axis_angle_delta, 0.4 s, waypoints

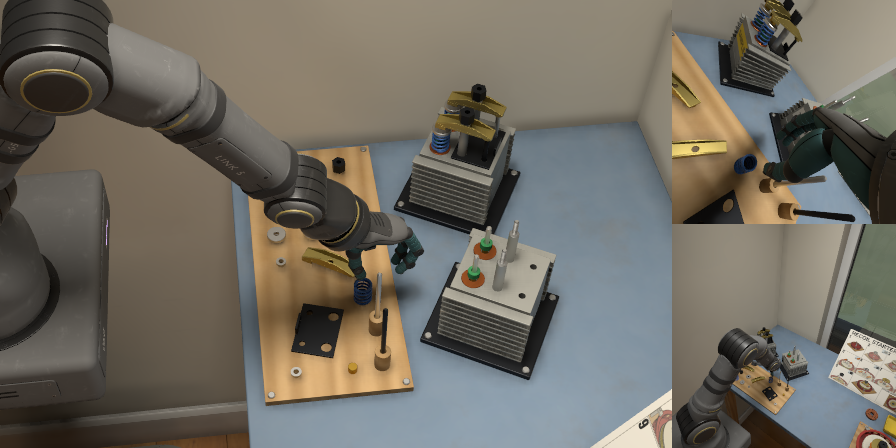R 501 36 72, -1 0 -100, 98 20 -1, 35, tips 13 16 104, 20 63 105, 6 63 106. Base. Camera 355 -720 1071, 8 64 -77, 99 -12 0

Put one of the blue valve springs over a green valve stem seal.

position: -1.8 0.7 -1.9; rotation: -0.14 -0.19 -0.97 1.5; gripper: 3.5; thumb: 0.0 -0.1 0.0; index: 0.0 0.0 0.0; middle: 0.0 0.0 0.0
base: 0.0 0.0 0.0
